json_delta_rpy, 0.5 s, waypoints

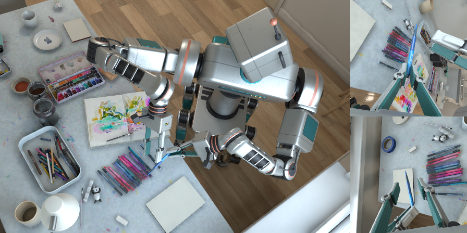R 615 -314 249, 55 9 -83, -46 -79 -39, 48. L 568 -245 195, 11 -77 -62, -35 -62 70, 9. Camera 1059 -284 1318, -50 2 -86, -19 97 13

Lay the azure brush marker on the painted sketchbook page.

{"right": {"position": {"x": 0.5, "y": 6.1, "z": 0.3}, "rotation": {"roll": 0.8, "pitch": -0.3, "yaw": 1.1}}, "left": {"position": {"x": 0.0, "y": -0.3, "z": -0.2}, "grip": 0.00}}
